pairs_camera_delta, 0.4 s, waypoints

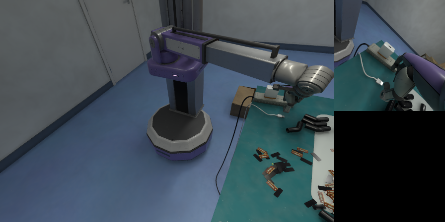R 499 -23 706, 13 73 67, 42 -65 63, 21, tips 16 20 106, 17 76 105, 6 36 86, -8 31 78, -18 32 70. Camera 584, -12 -73 -67

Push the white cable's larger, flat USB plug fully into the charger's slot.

position x=+1 y=+4 z=+4 rotation rx=-0.1 ry=+0.0 rz=+0.0 grip=-2 thumb thumb_x=+0 thumb_y=+2 thumb_z=-1 index index_x=+1 index_y=-3 index_z=+0 middle middle_x=+0 middle_y=+1 middle_z=+1 little little_x=+1 little_y=+0 little_z=+0
